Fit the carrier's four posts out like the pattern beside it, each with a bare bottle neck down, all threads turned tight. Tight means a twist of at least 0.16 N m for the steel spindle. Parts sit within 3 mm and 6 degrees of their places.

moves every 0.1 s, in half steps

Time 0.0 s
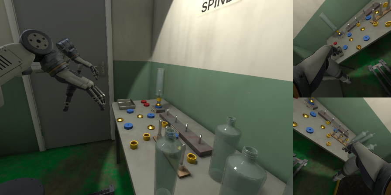C518 R445547361500600500595500532096t515488623i521606624m504606625r487607622l472604602e389540289 L404540466500600500405500468096t515512623i521394624m504394625r487393622l472396602e332527517

hold
hold
L499502496496500499500
L500504490492500500500
L498508479484502501500e493502505
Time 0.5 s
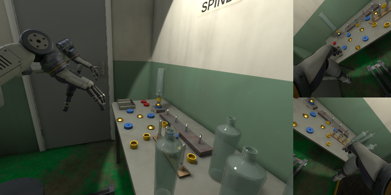C518 R445547360500600500595500532096t515488623i521606624m504606625r487607622l472604602e389540289 L404541465500600497405499468096t515512623i521394624m504394625r487393622l472396602e332527517

L498510471477502501500e491498506
L496510462469502502500e486500509
L493510454461500502500e483504511
L491508445454500505500e481506512
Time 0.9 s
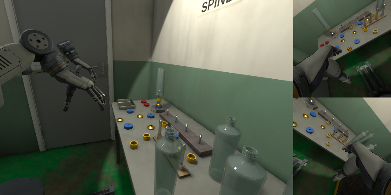C518 R445547360500600500595500532096t515488623i521606624m504606625r487607622l472604602e389540289 L403543457499597476405492470096t515512623i521394624m504394625r487393622l472396602e330527518

L486502438446498505500e479504512
L484494431439496510500e477506514
L480486428430492512500e476510515
L478476428421490518500e472510517
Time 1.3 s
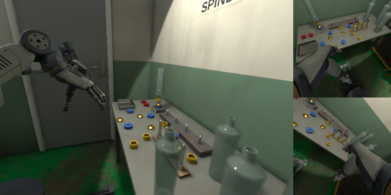C518 R445547360500600500595500532096t515488623i521606624m504606625r487607622l472604602e389540289 L400541442495579439407474474096t515512623i521394624m504394625r487393622l472396602e326528521

L476462430414486523500e468510518
L479448436408482528500e466506517
L482430447403476533500e466506515
L490418461398472540500e461506519
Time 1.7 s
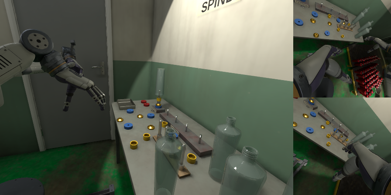C518 R445547360500600500595500532096t515488623i521606624m504606625r487607622l472604602e388540288 L396528429495530405417446487096t515512623i521394624m504394625r487393622l472396602e320530524

L499408484392470547500e459512518
L512402509387466552500e460508514
L525402536384464557500e456508517
L536410563383462563500e454506517
